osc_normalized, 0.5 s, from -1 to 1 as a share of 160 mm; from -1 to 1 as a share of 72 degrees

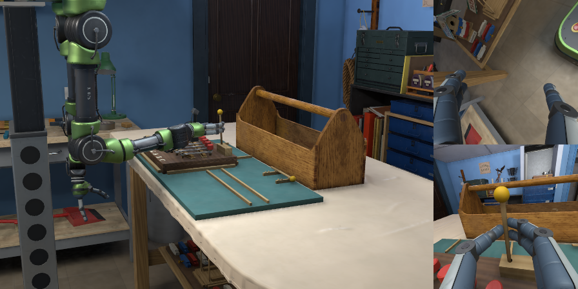R 598 -37 1115, 99 17 2, 17 -99 1, 3, tips 0 -10 145, 12 9 147, -12 10 147. L 161 451 664, 54 2 -84, -74 -47 -49, 126, tips 0 75 145, 12 -74 147, -12 -74 147. Base. Camera -150 -1919 1528, 35 91 -23, 93 -36 0

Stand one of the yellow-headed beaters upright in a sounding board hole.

[0.002, 0.002, 0.002, 0.001, 0.003, 0.000, 1.00, 0.000, 0.000, 0.000, 0.000, 0.000, 0.000, 0.000, 0.000, 0.000, 0.000, 0.000, 0.000, 0.000, 0.000, 0.000, -1.00, 0.000, 0.000, 0.000, 0.000, 0.000, 0.000, 0.000, 0.000, 0.000, 0.000, 0.000, 0.000]
